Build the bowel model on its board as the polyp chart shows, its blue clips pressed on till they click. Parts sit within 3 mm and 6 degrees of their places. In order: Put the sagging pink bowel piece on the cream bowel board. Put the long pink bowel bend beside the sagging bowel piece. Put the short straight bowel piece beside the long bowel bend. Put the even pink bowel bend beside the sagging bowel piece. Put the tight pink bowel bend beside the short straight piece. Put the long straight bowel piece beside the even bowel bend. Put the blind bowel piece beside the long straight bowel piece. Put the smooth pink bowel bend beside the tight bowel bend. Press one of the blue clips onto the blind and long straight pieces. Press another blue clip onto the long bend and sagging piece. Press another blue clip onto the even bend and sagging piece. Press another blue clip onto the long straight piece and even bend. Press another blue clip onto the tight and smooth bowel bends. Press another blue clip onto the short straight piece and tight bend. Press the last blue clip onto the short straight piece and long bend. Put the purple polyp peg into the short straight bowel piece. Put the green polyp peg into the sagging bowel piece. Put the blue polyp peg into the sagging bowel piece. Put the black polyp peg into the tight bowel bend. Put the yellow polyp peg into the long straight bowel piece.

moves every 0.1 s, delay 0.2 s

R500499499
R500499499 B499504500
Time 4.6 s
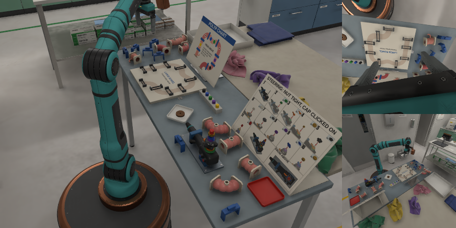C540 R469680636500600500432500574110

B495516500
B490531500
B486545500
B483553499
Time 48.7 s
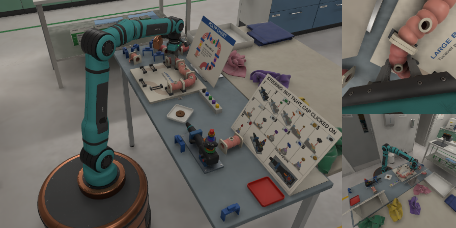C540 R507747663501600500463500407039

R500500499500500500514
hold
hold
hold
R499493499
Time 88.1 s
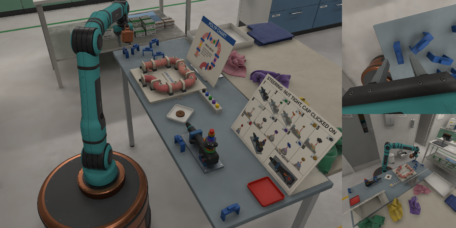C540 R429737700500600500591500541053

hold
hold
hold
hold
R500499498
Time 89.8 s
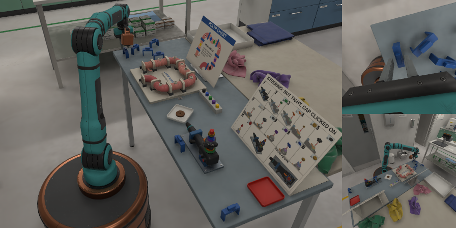C540 R429742700500600500592500540029

hold
R500498499500500500471
hold
hold
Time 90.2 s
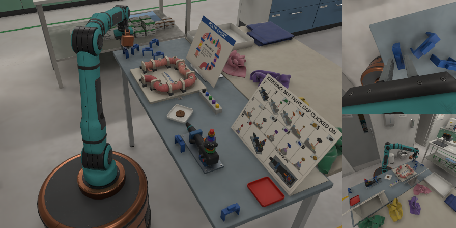C540 R429744700500600500592500540029

hold
R500497498
R500488498
R502477496
R511467487
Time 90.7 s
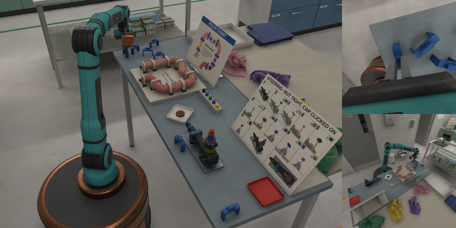C540 R429744700500600500592500540011

R522465476
R534469464
R542474457
R545478453
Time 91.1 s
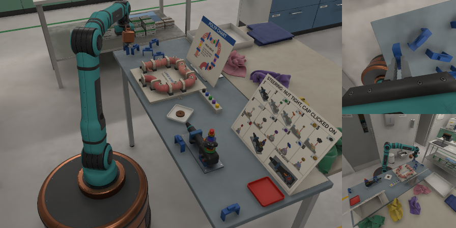C540 R433734695500600500592500540011

R546480452500501500500
R546480451
R547481451
R547483450499501499500
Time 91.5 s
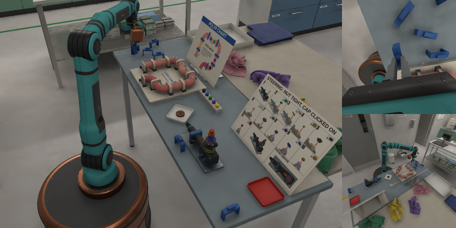C540 R449726680499600500592501540011

R547486451
R544491454
R539498459
R528507470
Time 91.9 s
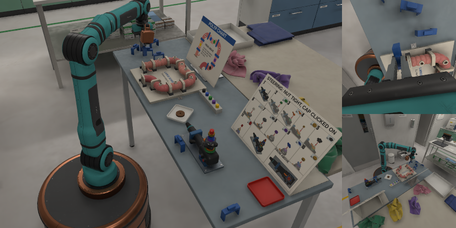C540 R463722666499600500592501539011

R517513482
R507511492
R502506497
hold
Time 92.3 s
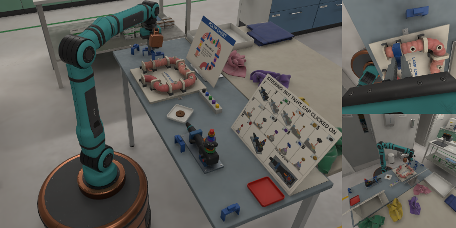C540 R474723655499600500592501539011

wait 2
R500499499
R500502499
R500508499
R500514500
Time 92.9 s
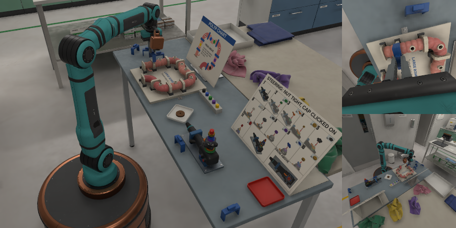C540 R474725654500600499592500539011

R499520500
R499522499501501499500
R499523499
R500520498
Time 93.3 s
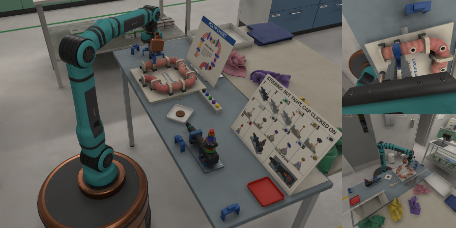C540 R475729654500600499592500539011

R500516499500500500500
R500512499
R500511499
R500507499
